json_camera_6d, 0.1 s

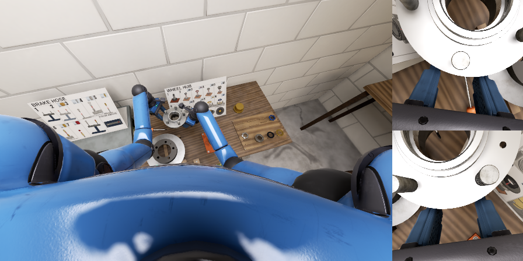R -62 -52 849, -39 26 89, 31 -87 39, 45. L -213 -98 867, 39 48 78, -31 87 -39, 45. Base. Camera 917, 0 -40 -92
{"right": {"position": [-0.062, -0.052, 0.849], "rotation": [-0.868, -0.426, -0.256, 0.312, -0.868, 0.386], "gripper": 0.045}, "left": {"position": [-0.213, -0.098, 0.867], "rotation": [0.869, 0.089, -0.486, -0.305, 0.870, -0.387], "gripper": 0.045}, "base": [0.000, 0.000, 0.000]}

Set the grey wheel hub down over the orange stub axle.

{"right": {"position": [-0.034, -0.050, 0.830], "rotation": [-0.864, -0.417, -0.282, 0.300, -0.876, 0.378], "gripper": 0.044}, "left": {"position": [-0.173, -0.090, 0.848], "rotation": [0.861, 0.084, -0.501, -0.307, 0.872, -0.381], "gripper": 0.044}, "base": [0.000, 0.000, 0.000]}
